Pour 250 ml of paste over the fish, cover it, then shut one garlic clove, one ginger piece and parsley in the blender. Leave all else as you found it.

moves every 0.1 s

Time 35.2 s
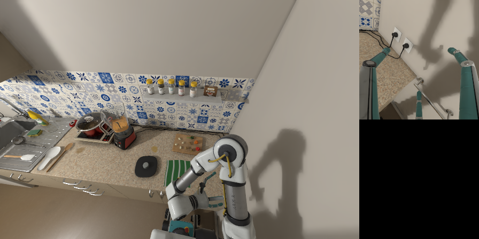C547 R560690291588536532535498406175t500404700i583548700m417548700e542595300

R499499499
R499497499
R499491499e504495502
R498483499e505488503
R498474499e506481503
R498468499e508475500
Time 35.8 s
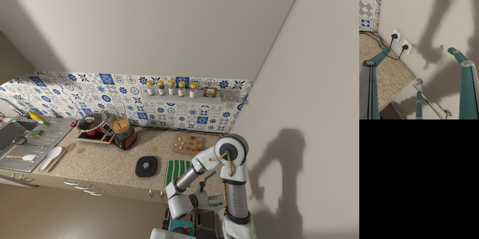C547 R557687295587536533536498407175t500404700i583548700m417548700e540593304

R498465499e510472499
R499466499e509472499
R499469499e506474501
R499470499e504475502
R499471499e503475503
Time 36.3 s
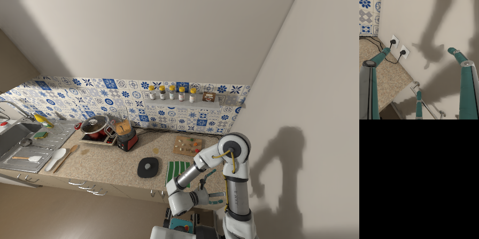C547 R561685297587536533536498407175t500404700i583548700m417548700e548593306

R498470499e503475503
R499470499e504475503
R498472499e503477504
R499477499e500481507
R498484499e500489508
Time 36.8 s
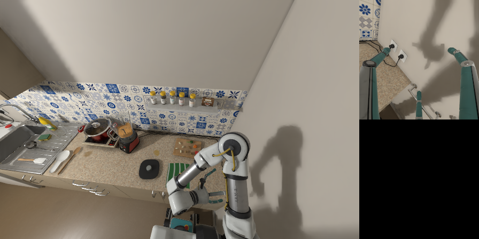C547 R563688297587536533536498407175t500404700i583548700m417548700e550597308

hold
R498497499
hold
hold
hold
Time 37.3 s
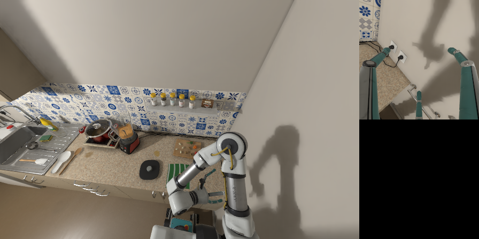C548 R566690295587536533536498407175t500404700i583548700m417548700e553600308

B500504500
B500509500
B500516501
B499523501
B499530501
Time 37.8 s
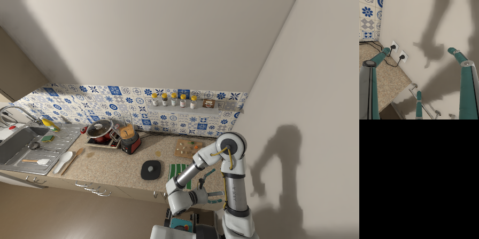C547 R558691299587536533536498407175t500404700i583548700m417548700e542601311

B499536501
B499542502
B499547502
B499552502
B498557502
